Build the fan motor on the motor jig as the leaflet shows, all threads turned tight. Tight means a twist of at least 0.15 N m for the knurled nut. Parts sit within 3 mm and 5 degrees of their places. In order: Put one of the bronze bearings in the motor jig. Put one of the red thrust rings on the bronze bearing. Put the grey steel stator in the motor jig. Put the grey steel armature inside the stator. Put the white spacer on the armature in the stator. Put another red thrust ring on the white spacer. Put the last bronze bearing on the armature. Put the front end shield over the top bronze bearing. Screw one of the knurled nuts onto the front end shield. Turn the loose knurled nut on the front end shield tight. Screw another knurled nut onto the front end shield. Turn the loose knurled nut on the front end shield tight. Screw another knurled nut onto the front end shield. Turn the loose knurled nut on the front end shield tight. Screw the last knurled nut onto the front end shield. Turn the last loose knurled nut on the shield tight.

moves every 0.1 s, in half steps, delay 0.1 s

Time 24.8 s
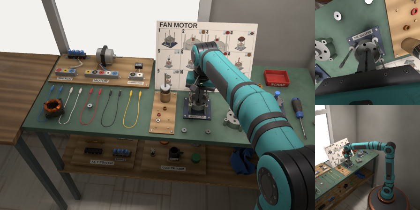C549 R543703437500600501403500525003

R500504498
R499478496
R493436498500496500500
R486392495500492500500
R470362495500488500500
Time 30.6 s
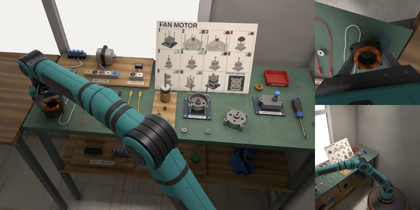C549 R391710437501600499406500465078

R584386497502510501500
R610400496500512500500
R626412496500512500500
R637424498500512500500
R640432498500512500500
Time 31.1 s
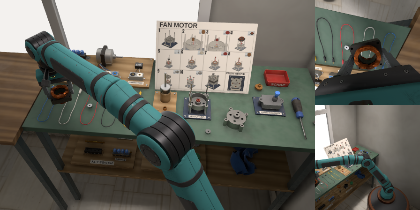C549 R407690437500600500404500471078

R644438497500512500500
R646442497500512500500
R647446498500512500500
R648450497500512498500
R650454497500514498500
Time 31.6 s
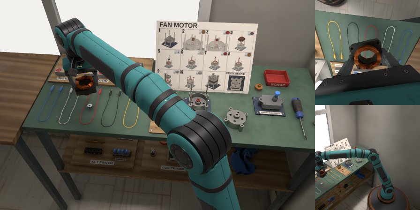C549 R434679437499600500402499479078

R651458497500514498500
R653462497500512500500
R653464496500512500500
R652466497500512500500
R654470497500512498500
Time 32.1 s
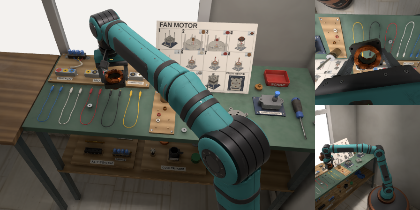C549 R464672437499600500401499488078

R653472498500512498500
R655476498502512498500
R655478497502512500500
R654484497502512500500
R654488498500512500500
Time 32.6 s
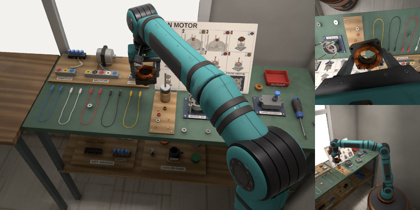C549 R493668437500600500400500496078

R654492498500512498500
R654500499500512498500
R654508499500514498500
R648524498500512500500
R636542498500512500500
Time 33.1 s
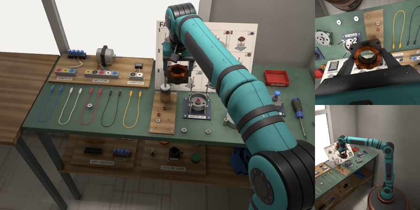C549 R523668437500600500400500504078

R608558499500510500500
R572564499500508498500
R538554499
R516534498
hold
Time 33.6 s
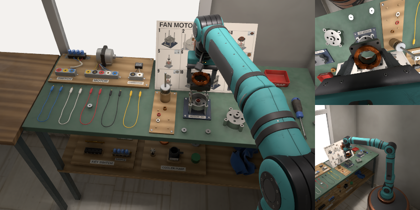C549 R542679437500600500401500511078

hold
hold
hold
R500500498
R498506498
R498510498
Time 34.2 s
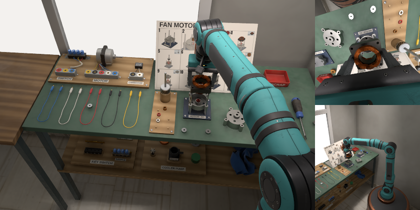C549 R543682437500600500401500511078

R500514498
R500524496
R502538498
R502556498
R502570498
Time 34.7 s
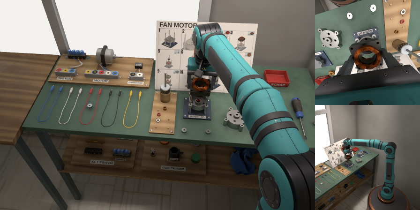C549 R543686437500600500401500511078

R500572496
R500562496
R500538496
hold
hold
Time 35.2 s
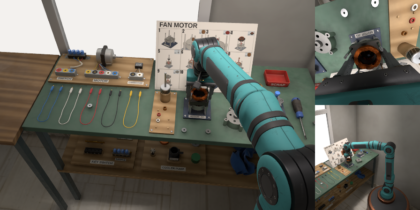C549 R543700437500600499401500511078

hold
R502500498502502500510
hold
hold
R500498498500500500500
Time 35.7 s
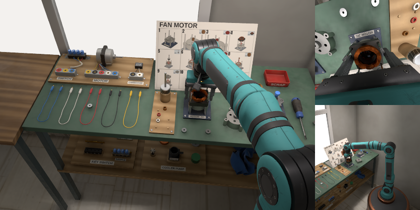C549 R543701437500600500401500512088

R500494498
R500474498
R500450498
R496414500
R490384501
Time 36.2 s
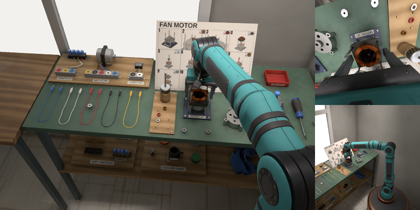C549 R543697437500600500401500512088

R477368507
R461362513500498500460
R440370521500498500460
R419384529500498500460
R398412537500500500468
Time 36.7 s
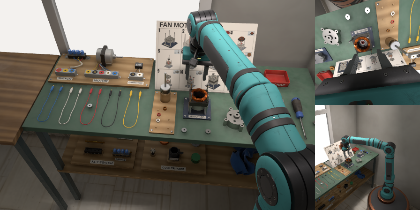C549 R536672440500600500401500511048

R382442545
R378488547
R384526543500498502500
R413554532
R444562518
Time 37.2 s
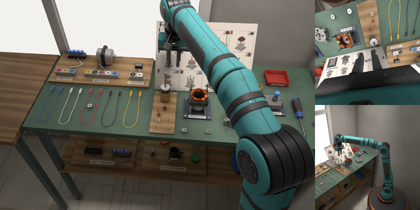C549 R514666449501600500401501510022

R471548507
hold
hold
R500500498500500500500
hold
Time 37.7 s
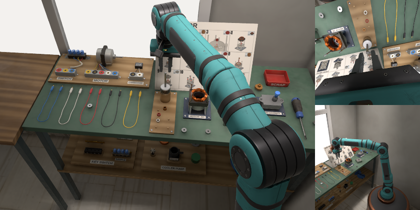C549 R509674451500600500401500510022

hold
R502514498
R502532498
R502554498
R502566498
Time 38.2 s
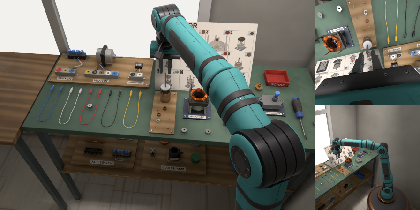C549 R509677451500600500401500510022

R502568498
R502562498
R500544498
R500524498
hold
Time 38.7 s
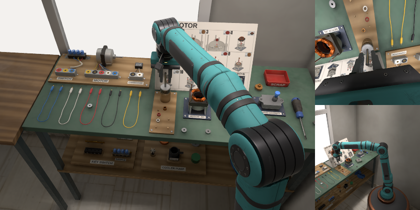C549 R509689451500600500401500510022

hold
hold
R502496498500500500478
hold
hold
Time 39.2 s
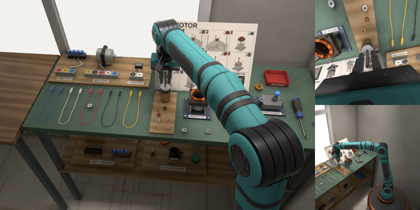C549 R509690451500600500401500510010

hold
R500494498
R500474496
R500448496
R502410496
R506380495
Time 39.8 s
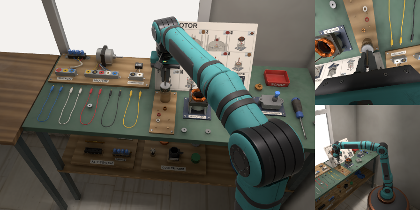C549 R509686451500600500401500510008

R517362492
R531356485
R550358477
R567368469
R589384461
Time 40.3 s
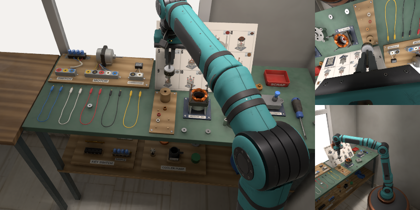C549 R514661449500600500401500510008

R604408455
R616446452
R616488452
R600542458
R579586466
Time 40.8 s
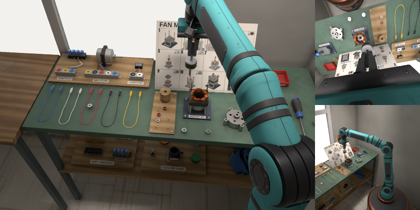C549 R534649441500600500401500510008

R552616475
R531628485
R515616490
R505594493
R502558496
